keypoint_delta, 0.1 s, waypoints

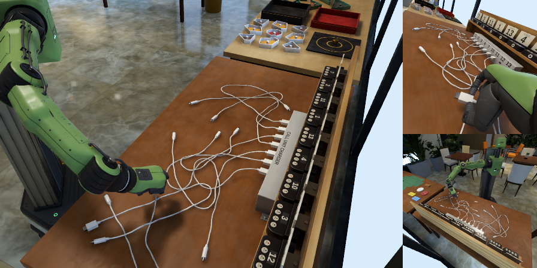R -131 692 566, -1 97 24, 91 -10 41, 5, tips 17 32 106, 20 61 109, 7 45 63, -10 42 56. Base. Camera 1536, 0 65 76, 100 -1 0

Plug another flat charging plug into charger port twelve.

R524497497549500495541496484t502517491i502482489m500500500r499501500 B500500500
